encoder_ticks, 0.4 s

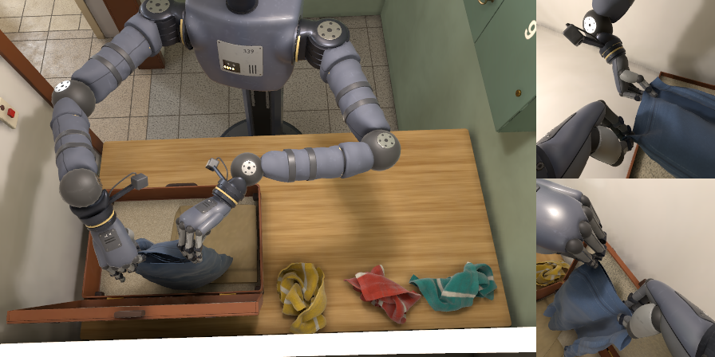R joints 99 24 -71 61 84 -76 4, 690 -109 483, 0 0 -100, 83 56 0, 0, tips 17 42 123, 22 55 127, 3 50 127, -13 47 122, -28 87 110. L joints 93 32 -83 103 23 -46 43, 667 7 503, 78 -8 -63, -44 65 -62, 0, tips 14 -36 122, 22 -48 125, 5 -43 123, -12 -46 122, -28 -49 109. Torso joints 803. Base. Camera 795 226 1402, -34 -9 -94, -19 98 -2
3170,2318,1239,2746,2999,1180,2092,0,17,42,123,22,55,127,3,50,127,-13,47,122,-28,87,110,3110,2416,1104,3219,2308,1521,2541,0,14,-36,122,22,-48,125,5,-43,123,-12,-46,122,-28,-49,109,803,0,0,2048

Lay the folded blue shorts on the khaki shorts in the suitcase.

3166,2314,1237,2754,2993,1183,2103,0,21,79,99,19,26,112,5,35,117,-13,48,122,-28,88,110,3102,2429,1105,3229,2301,1525,2543,0,21,-71,102,17,-23,111,5,-34,118,-12,-46,122,-28,-49,109,803,0,0,2048
